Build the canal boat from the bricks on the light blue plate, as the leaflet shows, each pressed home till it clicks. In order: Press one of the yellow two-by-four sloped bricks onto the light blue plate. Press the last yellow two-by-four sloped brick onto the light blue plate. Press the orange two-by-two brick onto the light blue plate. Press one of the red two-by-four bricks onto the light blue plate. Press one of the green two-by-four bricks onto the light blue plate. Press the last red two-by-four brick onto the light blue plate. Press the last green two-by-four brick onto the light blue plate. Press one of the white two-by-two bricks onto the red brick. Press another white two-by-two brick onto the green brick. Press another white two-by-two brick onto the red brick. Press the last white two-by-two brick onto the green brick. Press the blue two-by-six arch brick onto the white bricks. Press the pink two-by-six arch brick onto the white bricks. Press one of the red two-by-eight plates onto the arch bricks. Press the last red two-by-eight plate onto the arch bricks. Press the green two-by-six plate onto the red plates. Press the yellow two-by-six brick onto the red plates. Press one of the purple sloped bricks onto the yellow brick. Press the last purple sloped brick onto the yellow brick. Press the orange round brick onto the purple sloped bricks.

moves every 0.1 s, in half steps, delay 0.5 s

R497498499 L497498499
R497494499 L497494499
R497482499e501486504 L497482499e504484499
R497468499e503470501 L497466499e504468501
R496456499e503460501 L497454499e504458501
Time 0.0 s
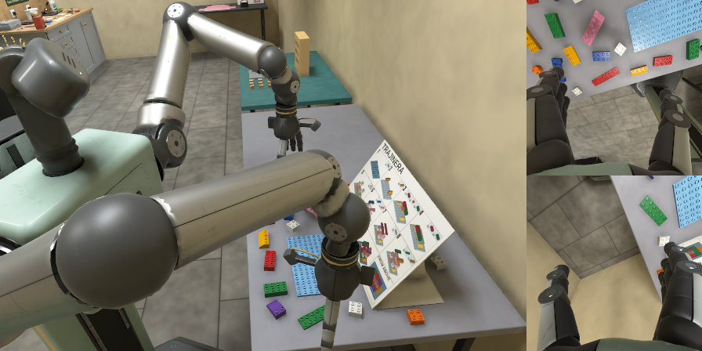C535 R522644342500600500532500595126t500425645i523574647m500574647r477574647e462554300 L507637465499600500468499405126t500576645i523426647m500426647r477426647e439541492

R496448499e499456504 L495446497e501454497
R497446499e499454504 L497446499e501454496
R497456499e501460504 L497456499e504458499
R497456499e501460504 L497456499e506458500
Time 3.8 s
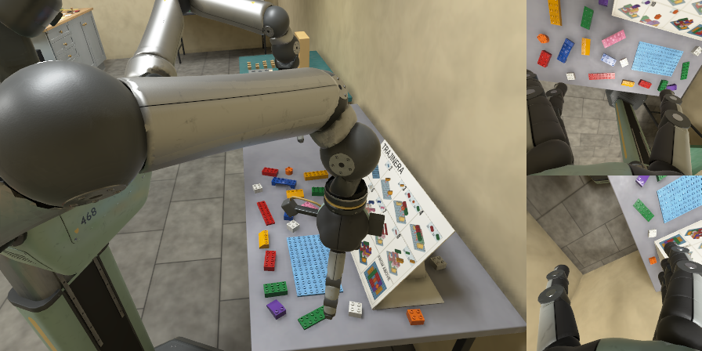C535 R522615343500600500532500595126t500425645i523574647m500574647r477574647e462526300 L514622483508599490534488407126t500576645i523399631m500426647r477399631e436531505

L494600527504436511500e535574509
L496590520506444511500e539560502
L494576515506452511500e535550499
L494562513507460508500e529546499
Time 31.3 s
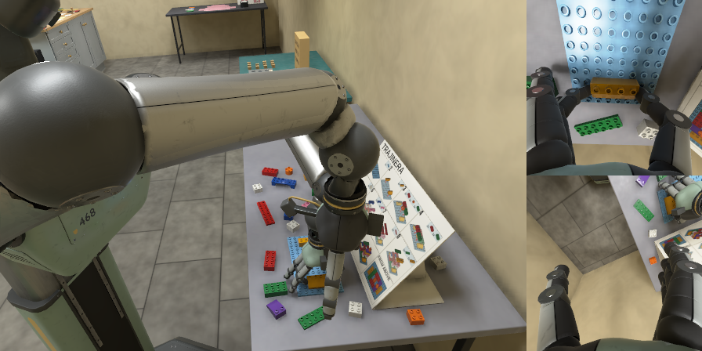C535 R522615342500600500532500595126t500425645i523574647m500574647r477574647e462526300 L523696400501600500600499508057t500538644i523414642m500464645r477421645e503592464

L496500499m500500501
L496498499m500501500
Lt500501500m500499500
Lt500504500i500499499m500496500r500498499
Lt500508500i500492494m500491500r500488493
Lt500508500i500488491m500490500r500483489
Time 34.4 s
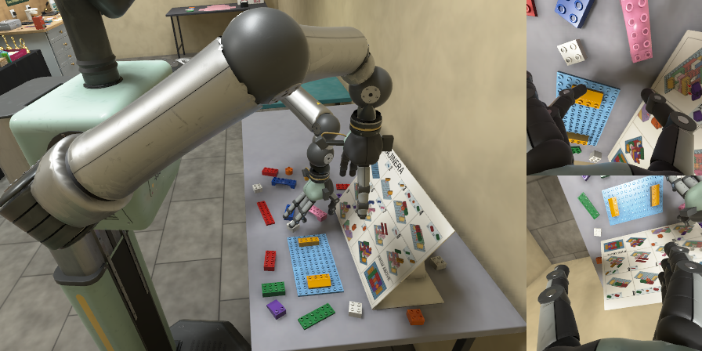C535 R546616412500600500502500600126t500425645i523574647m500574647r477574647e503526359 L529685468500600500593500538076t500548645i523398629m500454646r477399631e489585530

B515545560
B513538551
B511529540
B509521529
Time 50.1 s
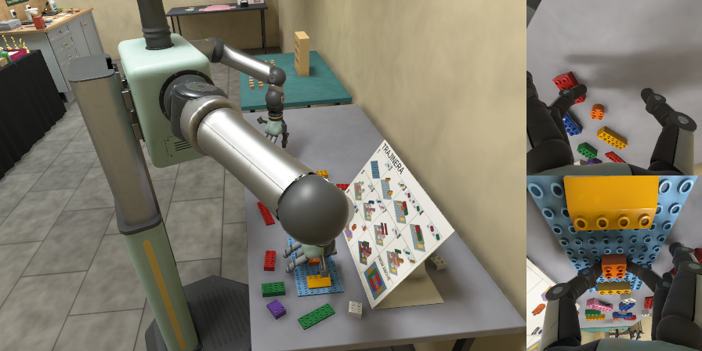C535 R524695420494594535401499486029t500476643i523579644m500522645r477579644e510579340 L500685563500600500567500574076t500548645i523398629m500454646r477399631e442586597

R498494501i500513491m500503501r500513491
R498478501i500510493m500500501r500510493
R498464501496498499500t500501500i500507494m500498500r500507494
R496468506470492493500t500505500m500495500
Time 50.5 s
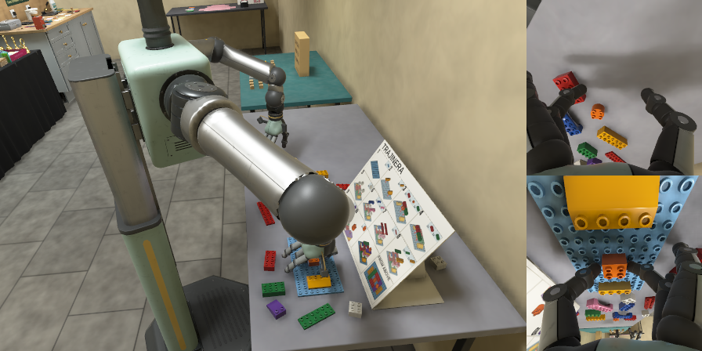C535 R523696420494594534401499486040t500470644i523588640m500528646r477588640e510579340 L500685563500600500567500574076t500548645i523398629m500454646r477399631e441586597

R494480506441484488500t500508500m500492499
R501486508442476485500t500511500m500490500e609532611
R504492507469468489500t500511500m500489500e556530568
R496498501491462497500t500511500m500488500
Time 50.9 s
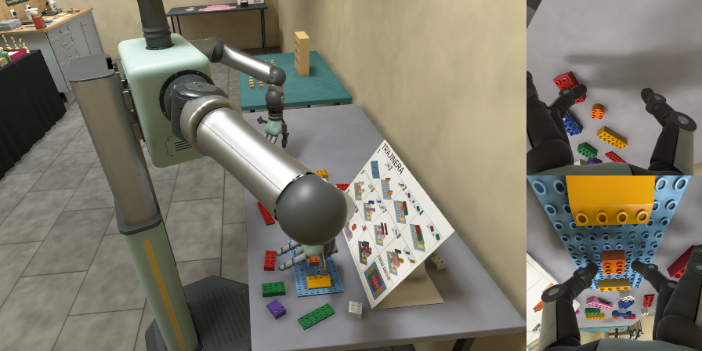C535 R523692419494594533401499486045t500468645i523601631m500531647r477601631e509578339 L500685563500600500567500574076t500548645i523398629m500454646r477399631e441586597

R495500497499458498500t500504500m500496499
R497500497500458500500t500510497i500497503m500485494r500497503
R499500498500458500500t500501500i500501500m500498500r500501500
R501500502500458500500t500503501m500498502
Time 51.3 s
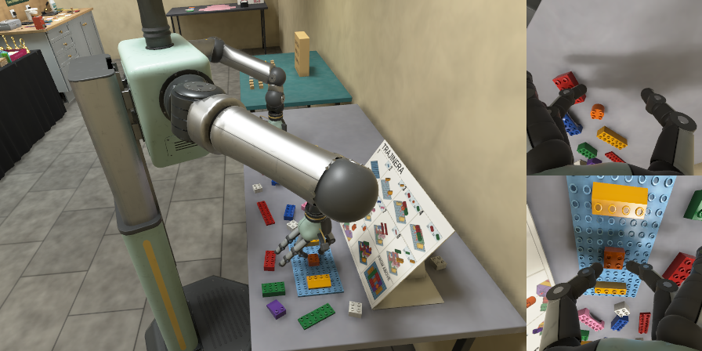C535 R523689420500600500405500469025t500478645i523602629m500521647r477602629e525582354 L500686564499600500567501574076t500548645i523398629m500454646r477399631e442586597

R499500503500458500500t500500501i500500499m500501501r500500499
R498500501500466500500t500512495i500498502m500483492r500498502
Rt500501500i500501499m500499500r500501499
R497502499500496500500t500505498i500502498m500494498r500502498
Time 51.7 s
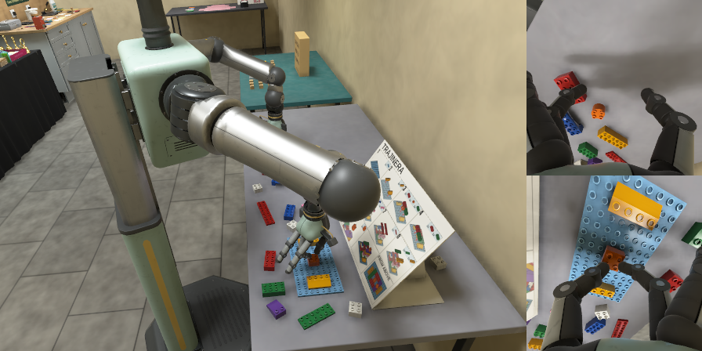C535 R523689420500600500419500441005t500486644i523602630m500509644r477602630e525583355 L500685563500600500567500574076t500548645i523398629m500454646r477399631e441586597

R497504499t500497502i500503497m500506503r500503497
R497510497t500500501m500500501
R494518494t500498501i500504496m500504502r500504496
R492524490t500499501
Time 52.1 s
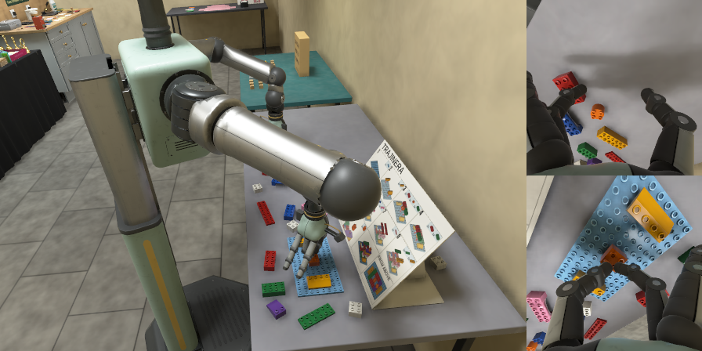C535 R523689420500600500435500424000t500490643i523600632m500505643r477600632e525583355 L500685563500600500567500574076t500548645i523398629m500454646r477399631e441586597

R489530487i500503498m500503501r500503498
R486534484t500497503
R486536484t500497502m500499500
R489530485t500501500i500499501m500493497r500499501
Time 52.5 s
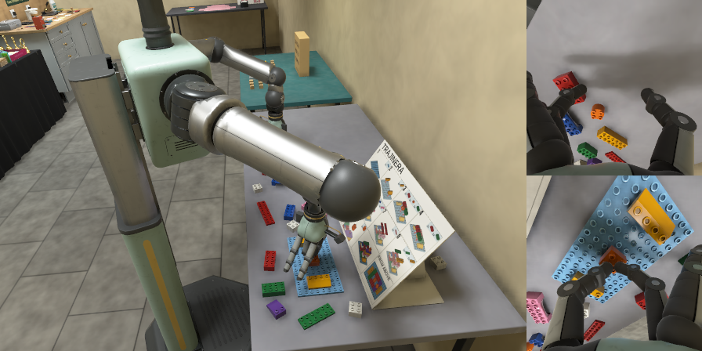C535 R523690420501600500435501424000t500490643i523600632m500508646r477600632e525583355 L500685563500600500567500574076t500548645i523398629m500454646r477399631e441585597

R490516489t500506499i500494505m500486494r500494505
R494504494t500506499m500488495
R497490499t500501501i500498501m500497498r500498501e513492515
R501486502t500495502i500504496m500506501r500504496
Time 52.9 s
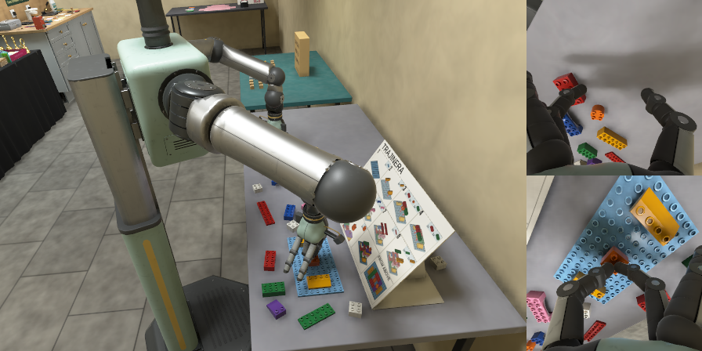C535 R523691420502600502435503424000t500491642i523602630m500507645r477602630e524584354 L499685564500600500567500574076t500548645i523398629m500454646r477399631e442586597

R499488503t500493502i500506495m500509502r500506495
Rt500494502m500508502
hold
R500498500
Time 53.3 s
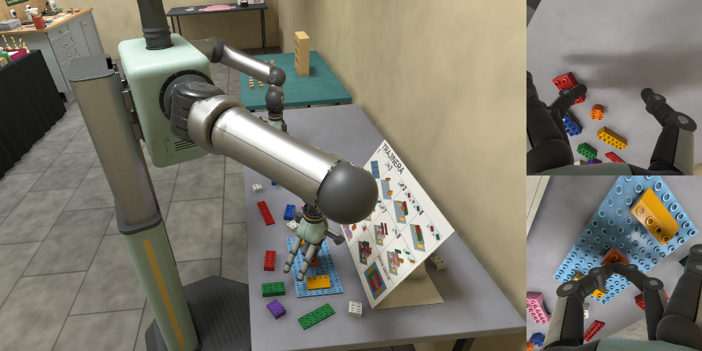C535 R523690420500600500435500424000t500491642i523596634m500504644r477596634e525583355 L500685563500600500567500574076t500548645i523398629m500454646r477399631e442586597

hold
hold
R500500500
hold
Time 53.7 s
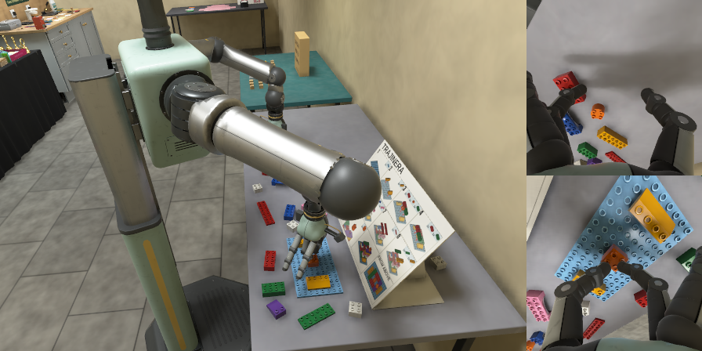C535 R523689420500600500435500424010t500485644i523602629m500513646r477602629e526582355 L500685563500600500567500574076t500548645i523398629m500454646r477399631e441586597

hold
hold
R498486494500510500500t500496500m500504500
R499474485500522500500t500493500m500507500
R503478470499540498500t500490500m500510500
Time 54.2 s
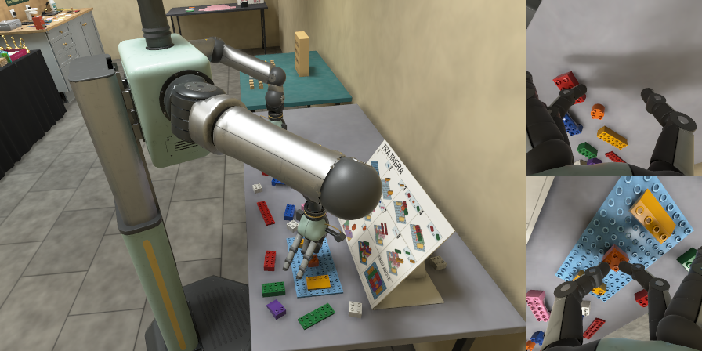C535 R523689420500600500435500424011t500485645i523602629m500514646r477602629e526582355 L500685563500600500567500574076t500548645i523398629m500454646r477399631e441586597

R503488459500558500500t500488500m500511500
R504494450500570500500t500488500m500511500
R504498450500572500500
R503498451500570500500
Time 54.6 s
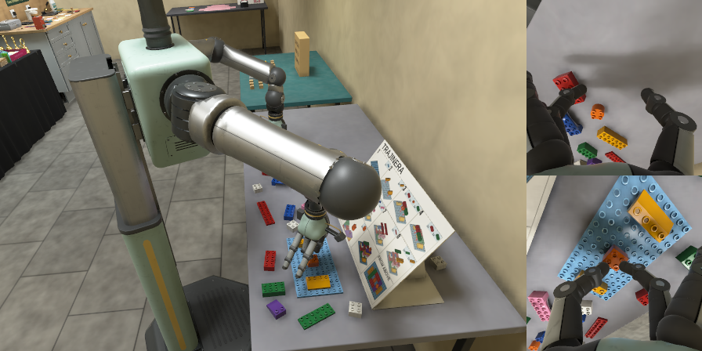C535 R524686419500600500429500429017t500482645i523602629m500517646r477602629e524581353 L500685563500600500567500574076t500548645i523398629m500454646r477399631e441586597

R503498457500562500500
R502498468500546500500
R502498480500530500500
R501498489
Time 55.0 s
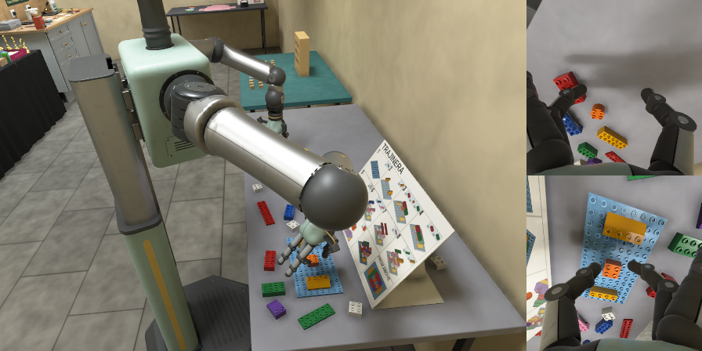C535 R525685409500600500404500471042t500470645i523602629m500529646r477602629e515579344 L500685563500600500567500574076t500548645i523398629m500454646r477399631e441586597

R499498496498504501500
hold
hold
hold
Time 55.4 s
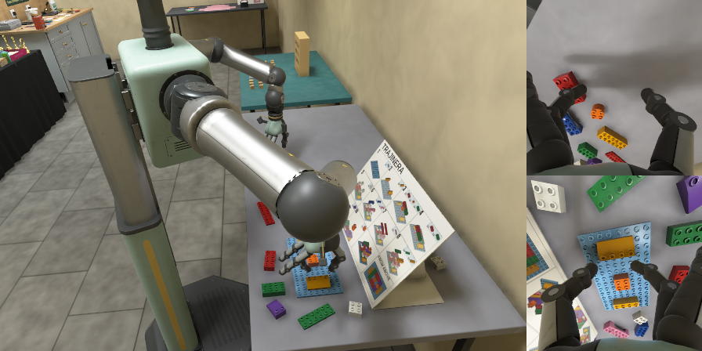C535 R526684401500600500400500509046t500467645i523602629m500531646r477602629e509577339 L500685563500600500567500574076t500548645i523398629m500454646r477399631e441586597

hold
hold
R496500499
hold
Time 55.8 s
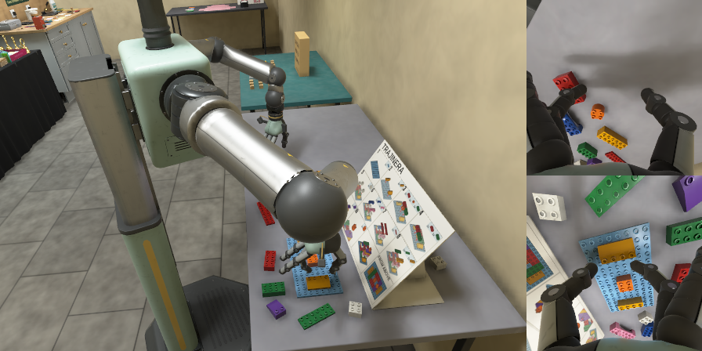C535 R526684401499600500400499509046t500467645i523602629m500531646r477602629e509577339 L500685563500600500567500574076t500548645i523398629m500454646r477399631e442586597

hold
R498498501
hold
B498503500
B492512500
B484525500
R491494505499500498500 B476537499
B471544499
B468548500
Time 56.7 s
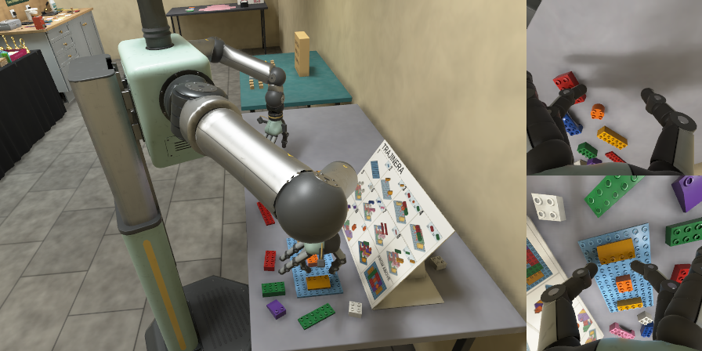C535 R525684401499600500400499509046t500467645i523602629m500531646r477602629e508577339 L500685563500600500567500574076t500548645i523398629m500454646r477399631e441586597

B469546500
B473541499
B480532499
B488519499
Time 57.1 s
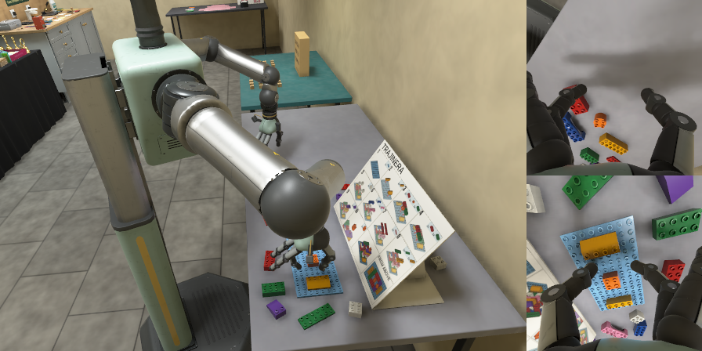C535 R514684408500600500400500509046t500467645i523602629m500531646r477602629e494577348 L488685570499600500567500574076t500548645i523398629m500454646r477399631e427586607

B495507500
hold
R502502493
hold
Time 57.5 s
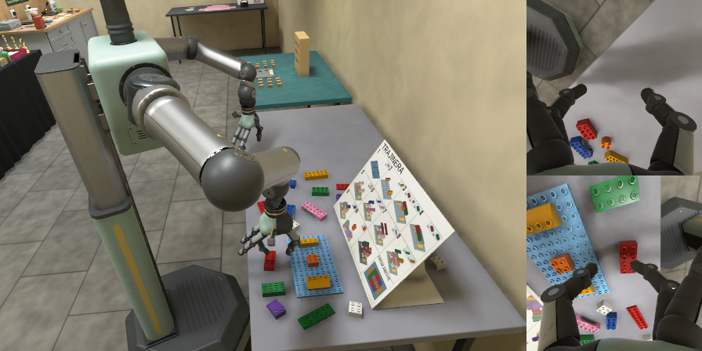C535 R493684421500600499400500509046t500467645i523602629m500531646r477602629e476577359 L468685583500600500567500574076t500548645i523398629m500454646r477399631e409586618

hold
hold
hold
hold
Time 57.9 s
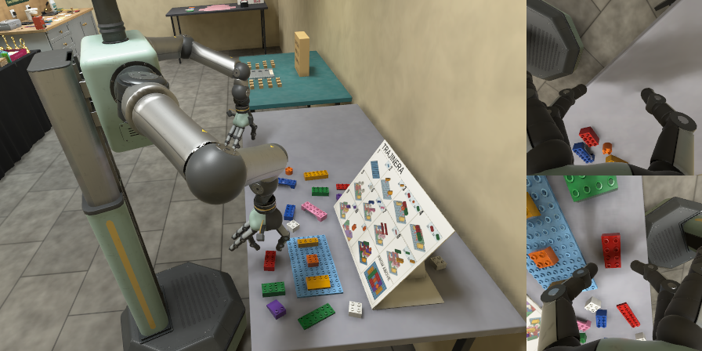C535 R491685422500600499400500509046t500467645i523602629m500531646r477602629e474577360 L466685585499600500568500574076t500548645i523398629m500454646r477399631e408586619

hold
hold
R497512499500502500500
R498522501
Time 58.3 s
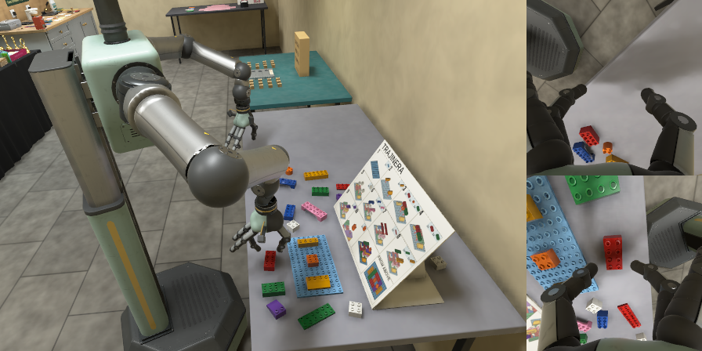C535 R490684422500600499400500509046t500467645i523602629m500531646r477602629e474577360 L465685585500600500567500574076t500548645i523398629m500454646r477399631e407586619

R500518500
hold
hold
hold
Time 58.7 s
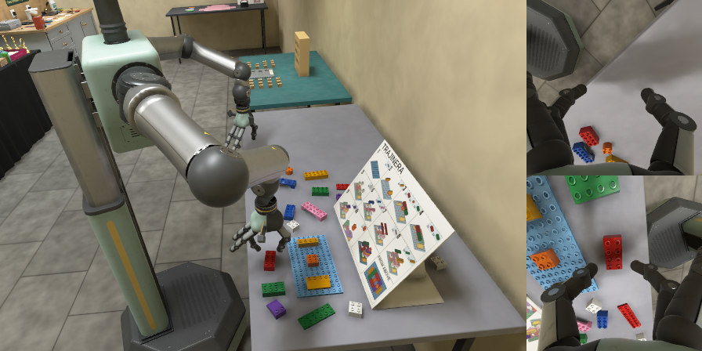C535 R491685422500600500400500510046t500467645i523602629m500531646r477602629e474578361 L466685585500600500567500574076t500548645i523398629m500454646r477399631e407586619

R497516503502500499500
R499534504t500501500m500498500
R499538503t500505500m500495500
R498528501t500508500m500492500
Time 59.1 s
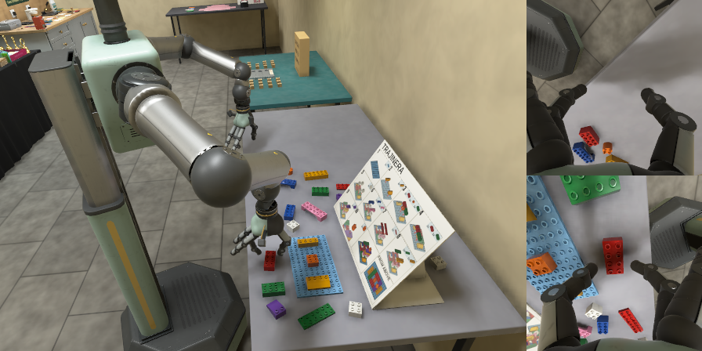C535 R491688422499600499401500510046t500467645i523602629m500531646r477602629e475578361 L466685585500600500567500574076t500548645i523398629m500454646r477399631e407586619

R497516499t500511500m500490500
Rt500506500m500496500
Rt500507498i500498502m500489497r500498502
Rt500516494i500495504m500475489r500495504
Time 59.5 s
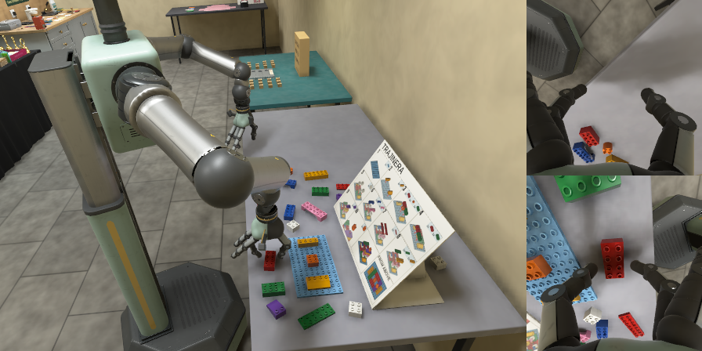C535 R491694423500600500401500510043t500468645i523602629m500529646r477602629e477580363 L466685585500600500567500574076t500548645i523398629m500454646r477399631e407586619

Rt500525489i500494505m500463480r500494505
Rt500525489i500494505m500463480r500494505
R502494499t500526489i500494505m500463480r500494505
R513478494500498500500t500525489i500494505r500494505
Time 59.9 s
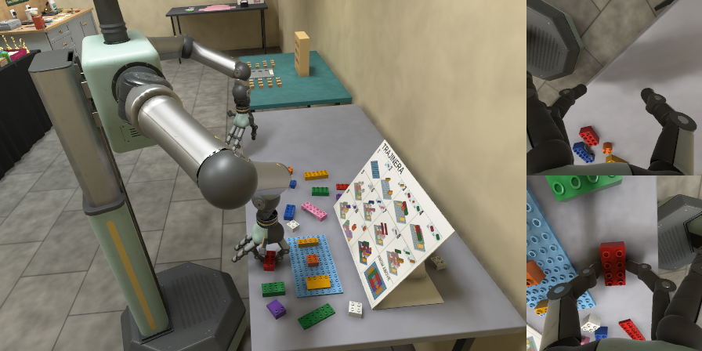C535 R491696423500600500401500510027t500476645i523602630m500521646r477602630e477581363 L466685585500600500567500574076t500548645i523398629m500454646r477399631e407586619

R530462484500494500500i500493505r500493505
R561456469500486500500i500496503r500496503
R590456459500480500500
R590462459500480500500
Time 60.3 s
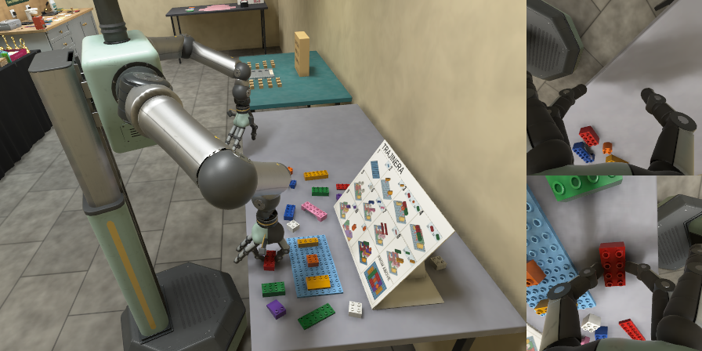C535 R491696423500600500401500510025t500477644i523596635m500520645r477596635e477581363 L466685585500600500567500574076t500548645i523398629m500454646r477399631e407586619

R573474465500482500500
R545498477
R520518489499496498500
R503516497
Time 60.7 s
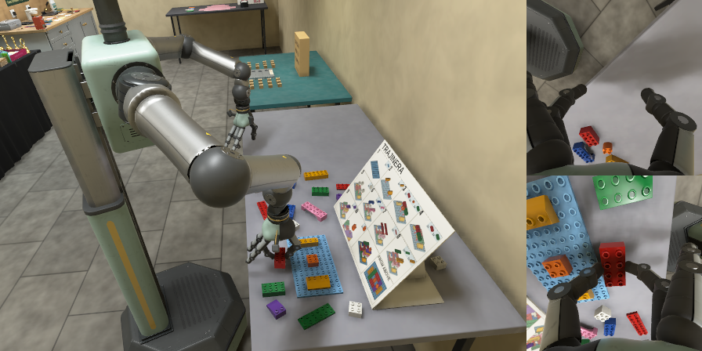C535 R504687417500600500400500501025t500478644i523590639m500520645r477590639e474577361 L465685585500600500567500574076t500548645i523398629m500454646r477399631e407586619

R498504501
hold
hold
R496504501
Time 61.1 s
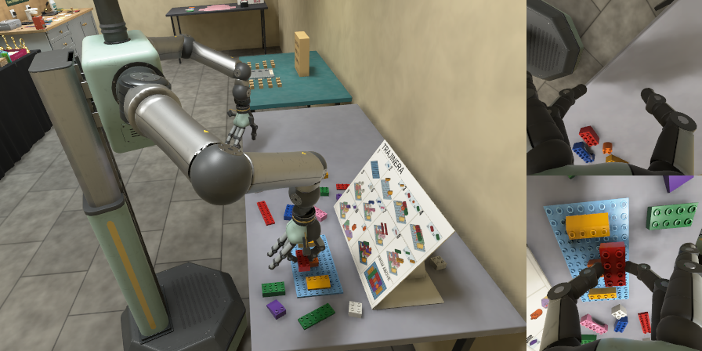C535 R515687411499600501400500492025t500478644i523590640m500520645r477590640e475577361 L466685585500600500567500574076t500548645i523398629m500454646r477399631e407586619

R494510502
R494514502
R498516501
R499518498
R499516498
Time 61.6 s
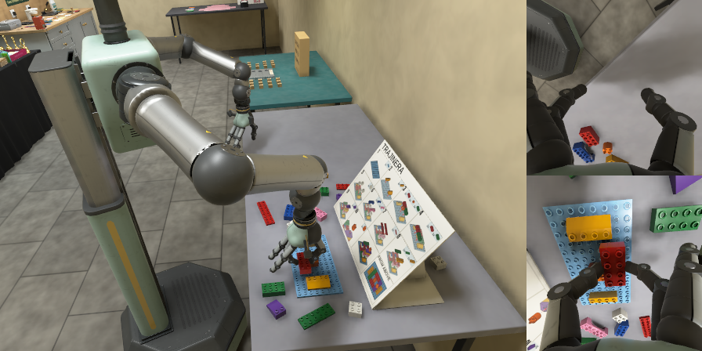C535 R515687411500600500400500492025t500478644i523590640m500520645r477590640e476577362 L466685585500600500567500574076t500548645i523398629m500454646r477399631e407586619

R498510501
R498502501500498500500
hold
R498496501500500500500
